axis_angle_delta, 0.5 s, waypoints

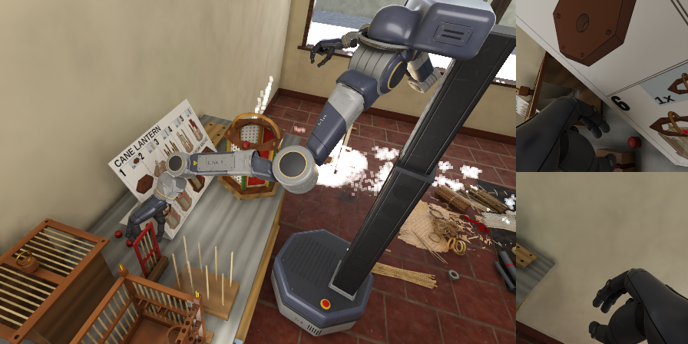R 417 -353 335, 35 7 -93, 91 20 36, 19, tips 15 30 124, 24 64 126, 7 64 125, -10 40 66, -22 39 59. L 442 644 78, -30 27 -91, -67 -74 0, 30, tips 14 -24 125, 23 -69 126, 6 -69 126, -10 -40 66, -21 -39 59. Base. Camera -5 890 735, 36 -67 -65, -84 -53 9

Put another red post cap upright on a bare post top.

right position: 0.0 0.0 0.0; rotation: -0.37 0.92 0.13 0.1; gripper: 1.9; thumb: 0.0 0.0 0.0; index: 0.0 0.0 0.0; middle: 0.0 0.0 0.0; ring: 0.0 0.0 -0.1; little: 0.0 0.0 0.0
left position: 0.0 0.0 -4.6; gripper: 1.8; thumb: 0.1 -0.6 0.0; index: 0.0 0.6 0.0; middle: 0.0 0.5 0.0; ring: 0.0 0.0 0.0; little: 0.0 0.0 0.0
base: 0.0 0.0 0.0
